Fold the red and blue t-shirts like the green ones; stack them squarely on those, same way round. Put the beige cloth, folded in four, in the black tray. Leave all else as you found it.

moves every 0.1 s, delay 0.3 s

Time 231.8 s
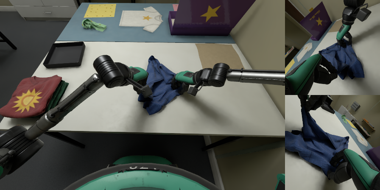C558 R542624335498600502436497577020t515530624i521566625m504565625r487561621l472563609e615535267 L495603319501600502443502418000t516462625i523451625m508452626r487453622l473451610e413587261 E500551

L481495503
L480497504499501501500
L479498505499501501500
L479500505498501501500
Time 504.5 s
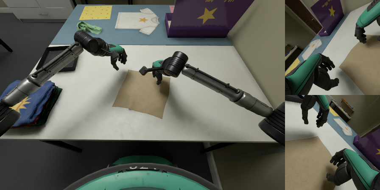C558 R518615346499600503480497598034t515523624i521572625m504572626r488572622l472574609e594573270 L472610363503600504444505417035t515478625i521429625m504428626r488427622l472426609e406570275 E500551

R519500509500502500500 L514507503
R517499507 L512506502
R510500504500501500500 L507503501500501500500
hold
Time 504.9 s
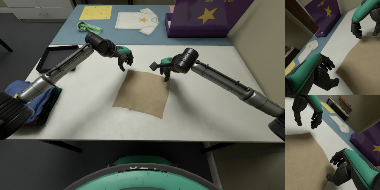C558 R526615350499600503483497599034t515523624i521572625m504572626r488572622l472574609e597572269 L478614364502600503442503419035t515478625i521429625m504428626r488427622l472426609e410571278 E500551

R500500500
L500500500
hold
R500501500 L501501500
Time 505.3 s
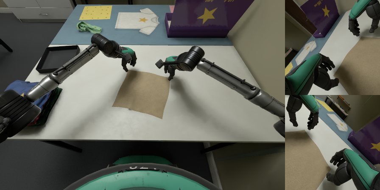C558 R531615352499600503485497599034t515523624i521572625m504572626r488572622l472574609e598571268 L482615365501600502440503420035t515478625i521429625m504428626r488427622l472426609e413572279 E500551

R500503500 L500503500
R500506499 L500506500
R500508499 L500508499
R500509500 L500509499
R500510500 L499510499
